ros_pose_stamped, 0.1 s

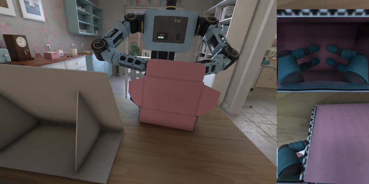R 457 -128 22, 56 -14 -81, 18 98 -4, 5, tips 19 -14 106, 19 6 102, -19 6 108, -19 -14 106. L 466 14 -4, 0 0 -100, 16 99 0, 15, tips 19 16 109, 19 -15 109, -19 -16 109, -19 15 109. Base. Camera 958 -128 323, -92 -4 -38, -7 100 5
right_pose: {position: {x: 0.4574, y: -0.1279, z: 0.0223}, orientation: {x: 0.082, y: 0.949, z: -0.048, w: 0.301}}
right_gripper: {position: 0.0046}
right_thumb: {thumb_x: 0.0186, thumb_y: -0.0145, thumb_z: 0.1064}
right_index: {index_x: 0.0186, index_y: 0.0063, index_z: 0.1025}
right_middle: {middle_x: -0.0186, middle_y: 0.0056, middle_z: 0.1079}
right_ring: {ring_x: -0.0186, ring_y: -0.0135, ring_z: 0.1058}
left_pose: {position: {x: 0.4661, y: 0.0139, z: -0.0038}, orientation: {x: -0.081, y: -0.997, z: 0.002, w: 0.000}}
left_gripper: {position: 0.0146}
left_thumb: {thumb_x: 0.0186, thumb_y: 0.0156, thumb_z: 0.1091}
left_index: {index_x: 0.0186, index_y: -0.0152, index_z: 0.1090}
left_middle: {middle_x: -0.0186, middle_y: -0.0156, middle_z: 0.1090}
left_ring: {ring_x: -0.0186, ring_y: 0.0151, ring_z: 0.1090}
base: {forward: 0.0000, left: 0.0000, turn_left: 0.000}

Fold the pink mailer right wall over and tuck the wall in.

right_pose: {position: {x: 0.4592, y: -0.1293, z: 0.0188}, orientation: {x: 0.075, y: 0.948, z: -0.041, w: 0.305}}
right_gripper: {position: 0.0066}
right_thumb: {thumb_x: 0.0186, thumb_y: -0.0145, thumb_z: 0.1054}
right_index: {index_x: 0.0186, index_y: 0.0083, index_z: 0.1035}
right_middle: {middle_x: -0.0186, middle_y: -0.0044, middle_z: 0.0988}
right_ring: {ring_x: -0.0186, ring_y: -0.0085, ring_z: 0.1018}
left_pose: {position: {x: 0.4652, y: 0.0171, z: -0.0137}, orientation: {x: -0.080, y: -0.997, z: 0.000, w: 0.002}}
left_gripper: {position: 0.0209}
left_thumb: {thumb_x: 0.0186, thumb_y: 0.0204, thumb_z: 0.1129}
left_index: {index_x: 0.0186, index_y: -0.0171, index_z: 0.1117}
left_middle: {middle_x: -0.0186, middle_y: -0.0167, middle_z: 0.1119}
left_ring: {ring_x: -0.0186, ring_y: 0.0187, ring_z: 0.1119}
base: {forward: -0.0001, left: -0.0001, turn_left: 0.000}
